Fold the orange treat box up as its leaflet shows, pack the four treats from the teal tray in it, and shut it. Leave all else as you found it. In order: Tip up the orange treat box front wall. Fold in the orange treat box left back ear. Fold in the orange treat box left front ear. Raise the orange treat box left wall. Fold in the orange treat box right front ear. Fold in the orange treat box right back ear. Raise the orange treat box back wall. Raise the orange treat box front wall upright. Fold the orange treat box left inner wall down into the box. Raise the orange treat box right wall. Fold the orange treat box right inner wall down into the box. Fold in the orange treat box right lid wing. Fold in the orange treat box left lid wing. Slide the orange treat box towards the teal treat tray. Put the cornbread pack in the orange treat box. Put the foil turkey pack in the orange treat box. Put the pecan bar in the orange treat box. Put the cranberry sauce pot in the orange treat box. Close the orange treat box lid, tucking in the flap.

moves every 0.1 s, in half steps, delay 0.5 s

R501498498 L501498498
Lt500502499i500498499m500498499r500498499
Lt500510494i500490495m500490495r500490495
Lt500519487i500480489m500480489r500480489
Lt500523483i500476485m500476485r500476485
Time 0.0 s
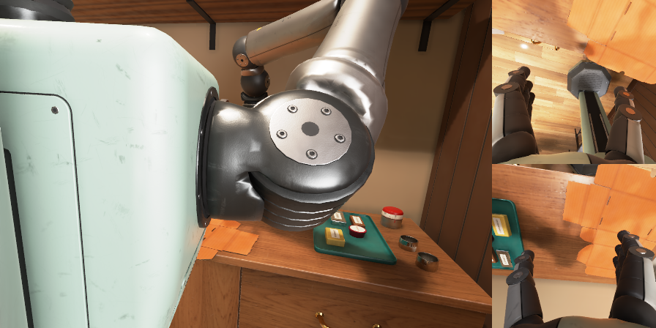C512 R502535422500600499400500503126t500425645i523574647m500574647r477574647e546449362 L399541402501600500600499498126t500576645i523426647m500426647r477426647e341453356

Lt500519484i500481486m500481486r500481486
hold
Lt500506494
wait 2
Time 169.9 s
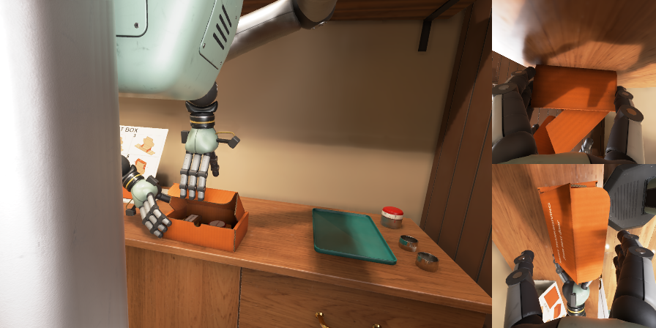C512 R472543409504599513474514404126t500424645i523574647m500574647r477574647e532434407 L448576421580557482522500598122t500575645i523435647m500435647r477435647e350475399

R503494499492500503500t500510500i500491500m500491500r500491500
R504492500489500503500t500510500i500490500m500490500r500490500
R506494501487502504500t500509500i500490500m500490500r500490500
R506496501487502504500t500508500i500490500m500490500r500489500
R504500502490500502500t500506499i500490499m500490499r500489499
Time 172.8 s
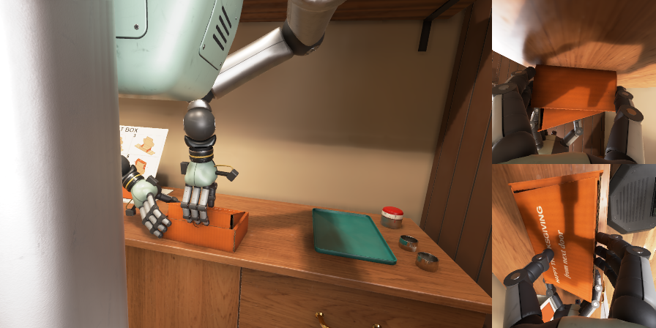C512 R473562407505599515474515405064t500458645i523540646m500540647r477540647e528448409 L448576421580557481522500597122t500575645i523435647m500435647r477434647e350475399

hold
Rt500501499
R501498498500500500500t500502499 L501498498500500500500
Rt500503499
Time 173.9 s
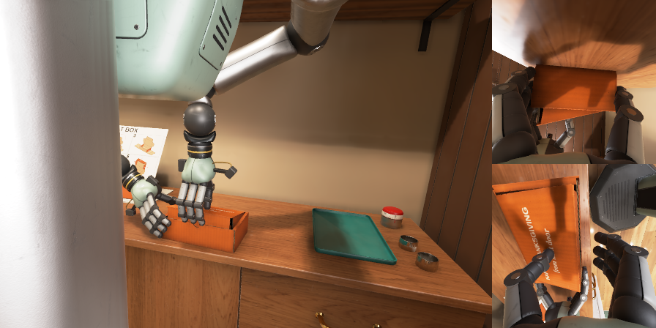C512 R471560402502600506473506404061t500459645i523539647m500538647r477539646e530448408 L448576421580557481523501597122t500575645i523435647m500435647r477434647e350475399

R502500496
L501500498503500499500
R502500496
Lt500475507i500517503m500515503r500510502
Lt500489504i500508502m500506502r500504501
Lt500501500i500499500m500499500r500499500
hold
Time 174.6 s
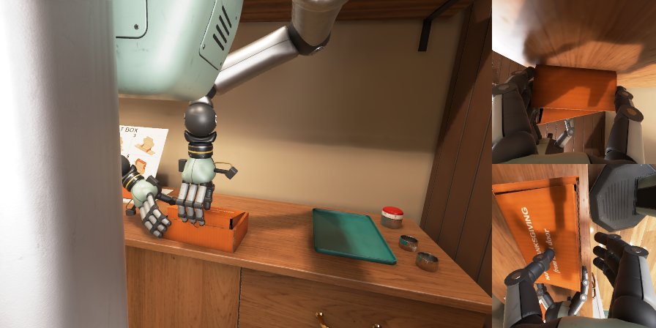C512 R471561401501600506473506404061t500459645i523539647m500538647r477539646e531448408 L448576421580557481523500597122t500574645i523435647m500435647r477434647e350475399

hold
Lt500499500i500500501m500500501r500499500
L501498498t500501499i500498500m500498500r500498500
Rt500502500 Lt500505497i500495500m500494500r500493500
L501498498500500500500t500510494i500489497m500488497r500487497
Lt500511493i500487494m500487494r500487494
Lt500511492i500487492m500488492r500489493
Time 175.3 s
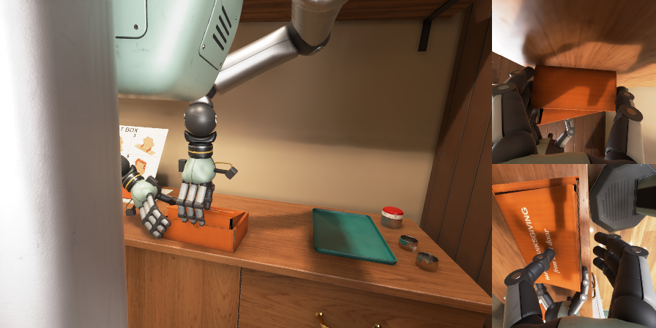C512 R471561401501600506473506404062t500459645i523539647m500538647r477539646e531448408 L448576421580557482523500597126t500577644i523432647m500432647r477432646e350475399

Li500490494m500491494
Lt500504497
Lt500501499r500497498
Lt500499501
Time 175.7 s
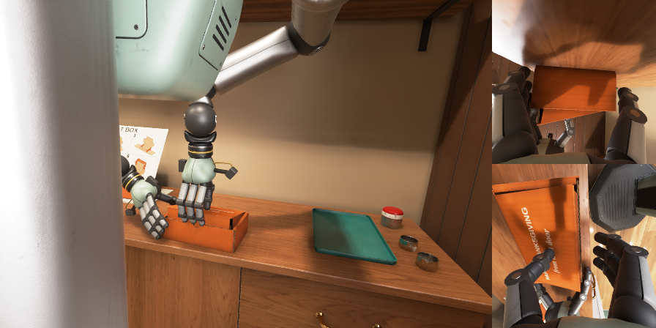C512 R471561401501600506473506404062t500459645i523539647m500538647r477539646e531448408 L447576421580557482523500597126t500584640i523422644m500421644r477420644e350475399

hold
R502498496
Lt500499501
hold
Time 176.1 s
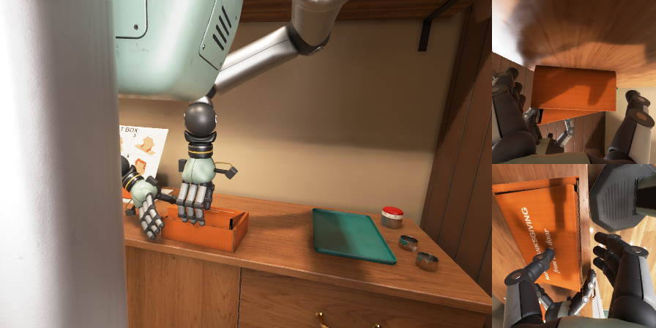C512 R471561401501600506473506404062t500459645i523539647m500538647r477539646e531448408 L447576421580557482523500597126t500590635i523413639m500413638r477413638e350475399

Rt500502500 L498496499
R501498498 L491494500
R501500498497500501500 L483488502
R501504498495500502500 L477482506
R501510498493500501500 L469462507
R501516498493500501500 L464438508
R501518498495500502500 L467412507
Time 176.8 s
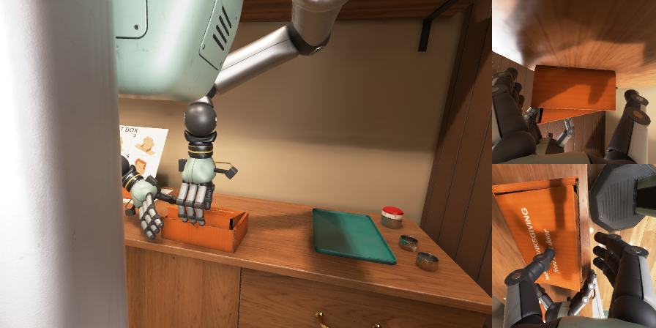C512 R471560401501600506473506404061t500460645i523539647m500538647r477539646e531448408 L447575421580557482523500597126t500589636i523413639m500413638r477412638e349475399

R502518496 L473396504
R502514496t500499500 L484404501
R501510498 L494426499
R501508498 L499460497
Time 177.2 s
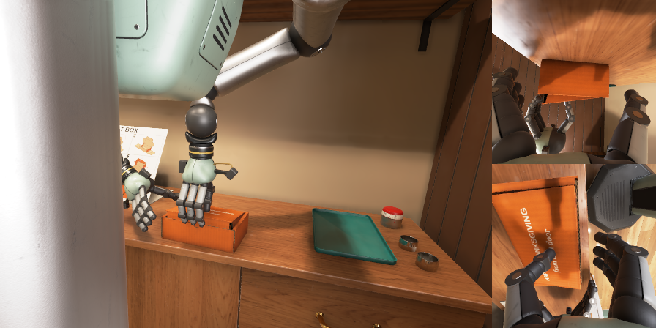C512 R471562401501600501473501404060t500461645i523539647m500538647r477539646e532450408 L440567423580557482522500597126t500589636i523413639m500413638r477412638e343469397

L502484501
Rt500499501 Le504494505
L503500499
Rt500498501
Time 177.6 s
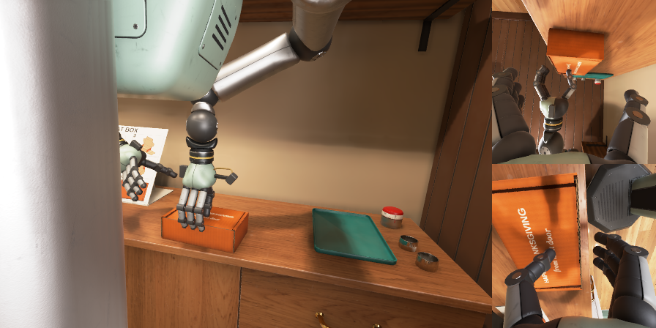C512 R471565401500600501473501404060t500461644i523539647m500538647r477539646e532452408 L435548424580557482522499598126t500589636i523413639m500413638r477412638e334458391

hold
Rt500497501
R501508498
Rt500497501 L503498499
